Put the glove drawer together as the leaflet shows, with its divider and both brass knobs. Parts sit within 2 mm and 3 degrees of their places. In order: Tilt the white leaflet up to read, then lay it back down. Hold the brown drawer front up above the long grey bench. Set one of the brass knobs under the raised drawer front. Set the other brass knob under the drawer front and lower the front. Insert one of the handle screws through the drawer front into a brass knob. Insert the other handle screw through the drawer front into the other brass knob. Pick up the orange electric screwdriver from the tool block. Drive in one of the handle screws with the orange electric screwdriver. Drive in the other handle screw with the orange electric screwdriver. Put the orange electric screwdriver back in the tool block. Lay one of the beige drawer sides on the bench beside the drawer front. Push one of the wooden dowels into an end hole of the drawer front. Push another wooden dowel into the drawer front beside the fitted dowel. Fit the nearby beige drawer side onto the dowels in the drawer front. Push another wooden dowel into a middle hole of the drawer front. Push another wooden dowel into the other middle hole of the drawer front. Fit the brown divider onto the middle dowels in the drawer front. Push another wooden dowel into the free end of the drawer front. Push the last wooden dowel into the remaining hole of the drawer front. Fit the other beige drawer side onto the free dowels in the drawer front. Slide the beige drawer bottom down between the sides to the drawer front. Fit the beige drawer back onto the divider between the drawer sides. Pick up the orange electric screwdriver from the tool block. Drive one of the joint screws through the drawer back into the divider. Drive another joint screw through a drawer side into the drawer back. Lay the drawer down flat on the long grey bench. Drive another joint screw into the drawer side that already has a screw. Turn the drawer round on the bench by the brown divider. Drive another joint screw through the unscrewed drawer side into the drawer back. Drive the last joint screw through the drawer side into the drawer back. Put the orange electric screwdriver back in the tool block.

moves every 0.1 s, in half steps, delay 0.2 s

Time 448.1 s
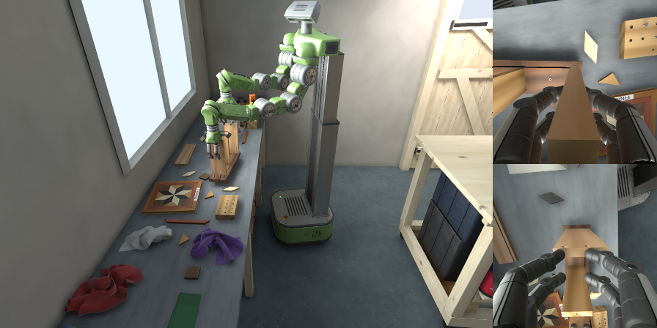C531 R466663645500600500597500477025t518480647i518521647m482521646r482479646e519621698 L452683579500600500476500403007t518510645i518488646m482488646r482511645e518635617

R501510501 L501522501
Rt501500500 L501524501
L503526503
Ri500502500 L503530503t500465475i500548460m500549459r500454461
L503534503
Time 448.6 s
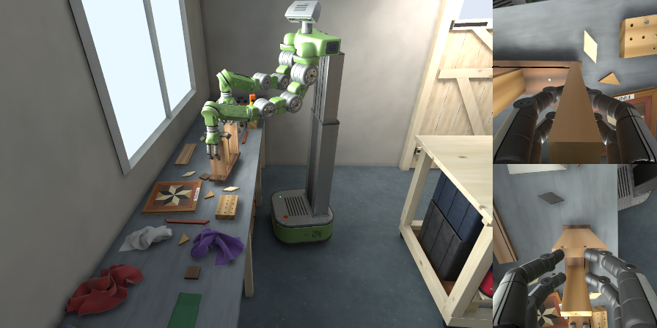C531 R466663645499600500597501477025t518479647i518520647m482521646r482479646e518621698 L452684579500600500475500403007t518510645i518487646m482488646r482510645e518635617

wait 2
Ri500503501
hold
L503530503
L503534503
L503536503
R500512500i500503501 L503536503
